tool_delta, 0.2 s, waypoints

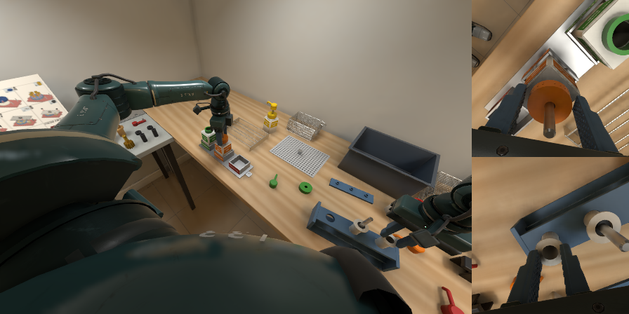R 400 430 125, 0 100 -1, -68 0 74, 24. L -58 430 517, 0 100 0, 24 0 97, 56. Base. Camera 540, 0 73 69, 100 0 0

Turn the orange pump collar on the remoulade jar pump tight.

R500500500 L500500500500499500487 B500500500
